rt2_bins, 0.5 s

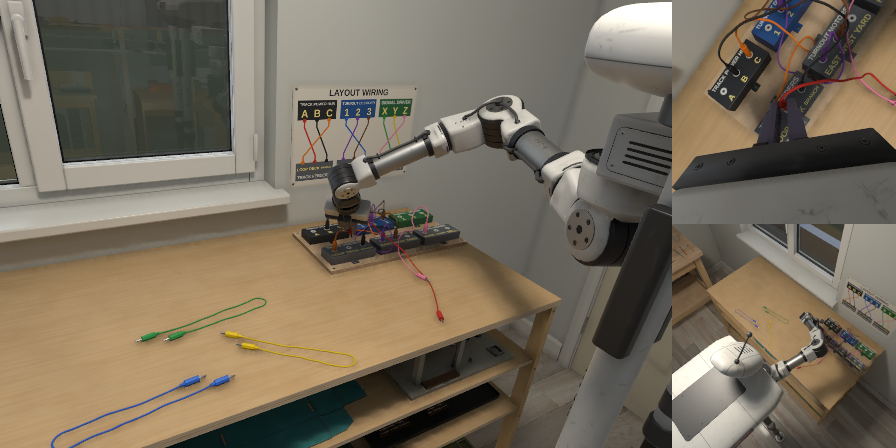R 854 63 105, 44 -42 -79, -69 -72 0, 11. Base. Camera -75 671 616, 78 -47 -41, -49 -87 7

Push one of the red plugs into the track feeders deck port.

0 130 129 116 126 126 127 255 128 128 128
